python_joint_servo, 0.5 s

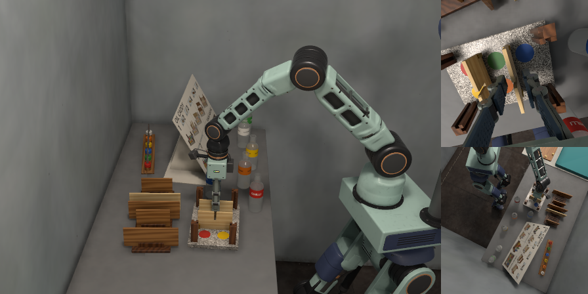R joints 10 41 -20 102 20 41 -25, 478 -214 83, -1 0 -100, -28 -96 0, 30. Torso joints 380. Base. Camera 805 1112 1110, -21 -83 -51, -97 22 4
arm.servo_j([0.175, 0.708, -0.352, 1.788, 0.346, 0.711, -0.434])
arm.gripper.move(0.030)
torso.move(0.380)
base.move(0.000, 0.000, 0.000)

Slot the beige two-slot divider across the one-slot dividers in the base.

arm.servo_j([0.176, 0.683, -0.371, 1.658, 0.312, 0.855, -0.408])
